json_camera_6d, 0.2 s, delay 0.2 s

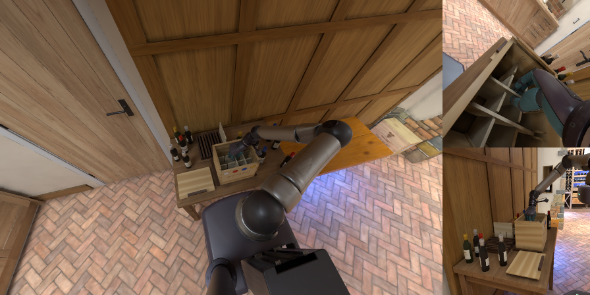R 86 67 955, -2 53 85, -96 22 -16, 2, tips 15 38 124, 24 55 125, 6 55 125, -10 42 56, -22 42 51. Base. Camera 991, 0 -55 -84
{"arm": {"position": [0.086, 0.067, 0.955], "rotation": [0.270, 0.817, -0.509, -0.963, 0.218, -0.160], "gripper": 0.002, "thumb": [0.015, 0.038, 0.124], "index": [0.024, 0.055, 0.125], "middle": [0.006, 0.055, 0.125], "ring": [-0.010, 0.042, 0.056], "little": [-0.022, 0.042, 0.051]}, "base": [0.000, 0.000, 0.000]}

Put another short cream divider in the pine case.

{"arm": {"position": [0.086, 0.073, 0.964], "rotation": [0.269, 0.818, -0.508, -0.963, 0.218, -0.158], "gripper": 0.000, "thumb": [0.015, 0.041, 0.123], "index": [0.023, 0.053, 0.125], "middle": [0.006, 0.053, 0.125], "ring": [-0.010, 0.042, 0.056], "little": [-0.021, 0.042, 0.051]}, "base": [0.000, 0.000, 0.000]}
